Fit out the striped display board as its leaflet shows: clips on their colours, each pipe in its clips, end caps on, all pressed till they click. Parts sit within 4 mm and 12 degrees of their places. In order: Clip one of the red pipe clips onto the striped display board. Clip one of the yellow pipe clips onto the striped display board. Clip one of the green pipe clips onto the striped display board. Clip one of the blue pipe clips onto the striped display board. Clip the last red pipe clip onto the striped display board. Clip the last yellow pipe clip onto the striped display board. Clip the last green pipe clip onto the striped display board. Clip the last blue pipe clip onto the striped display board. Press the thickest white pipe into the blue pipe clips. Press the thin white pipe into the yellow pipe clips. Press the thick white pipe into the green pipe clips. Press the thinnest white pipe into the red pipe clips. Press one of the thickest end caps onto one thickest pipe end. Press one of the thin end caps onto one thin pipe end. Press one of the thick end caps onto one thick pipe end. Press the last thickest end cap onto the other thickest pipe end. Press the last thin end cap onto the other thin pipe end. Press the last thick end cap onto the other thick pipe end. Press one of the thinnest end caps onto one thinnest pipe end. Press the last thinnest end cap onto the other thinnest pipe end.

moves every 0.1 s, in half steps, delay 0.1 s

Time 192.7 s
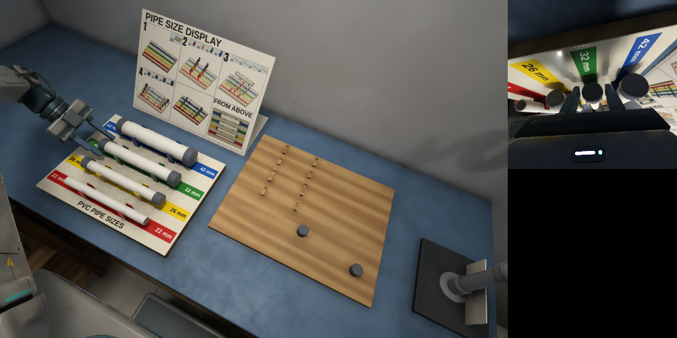C557 R410662367568570479542486590047e404572312

R518428482500502500500
R545432473498502501500
R577460466
R599488461496500502494
R604502459496500502500
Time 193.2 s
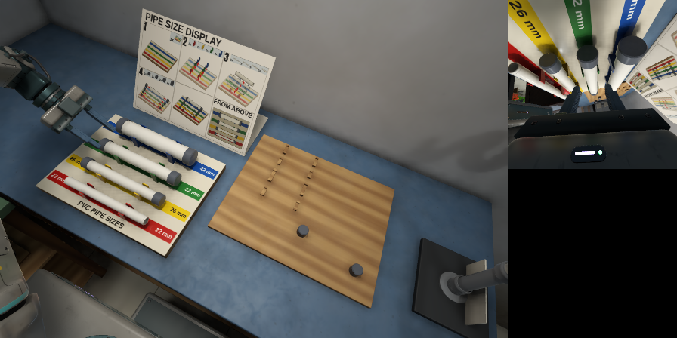C557 R419648362568570478543486589047e409557308

R607504460496500502500
R605506461
R605506461496500502500
R604508459
R605508461496502502500
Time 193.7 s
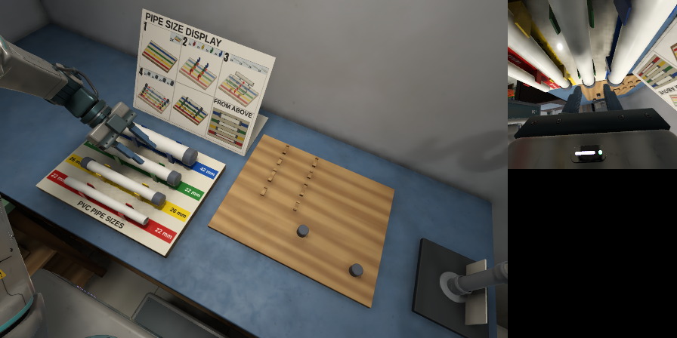C557 R448649351567571476543490590041e422545304

R604506459
R607506460498500501500
R607506460496500502500
R605506461
R605508461498500501500
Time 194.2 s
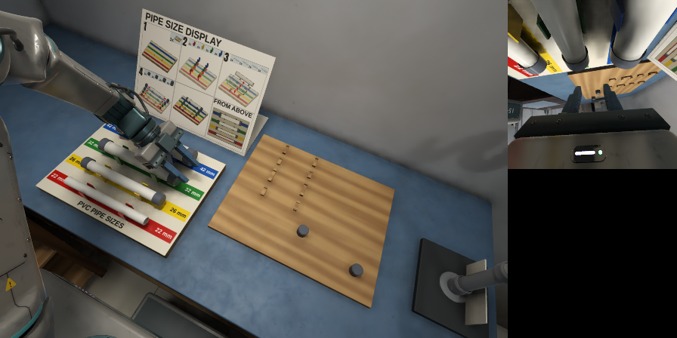C557 R479651339565571474544493590041e437538302

R604508459496500502500
R606506458
R607506460497500499500
R605506461498500501500
R604508459496500502500
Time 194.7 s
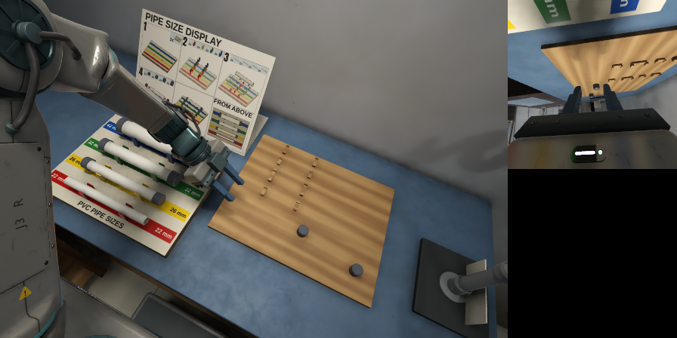C557 R505653329565571472544495590041e447538302

R606506458
R607506460498498501500e545512505
R607506460496498502500
R599510461
R586516467498500501500
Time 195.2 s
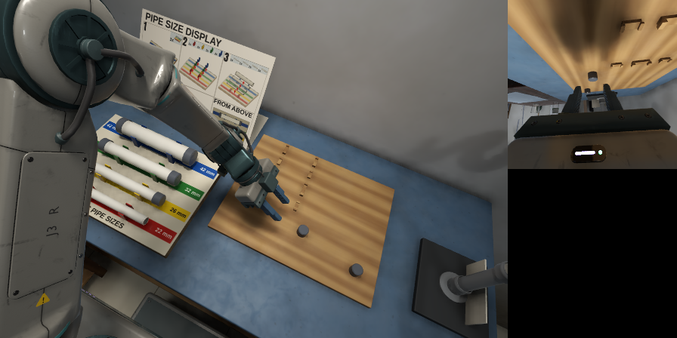C557 R536655317564571470543499590041e463541304

R564522476
R534530488
R511532495
R502518499
hold
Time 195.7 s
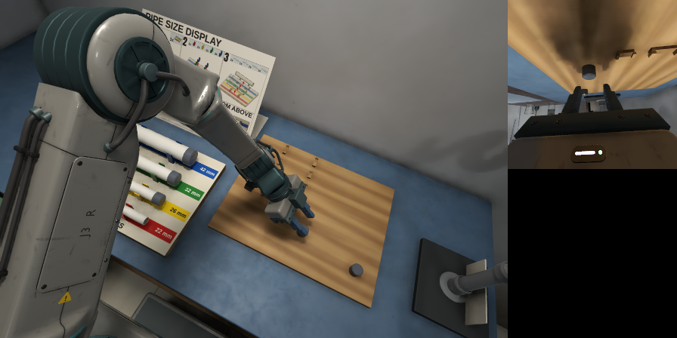C557 R547663313563571469543500590041e469547307

hold
hold
R498518496
R499536492
R500540494
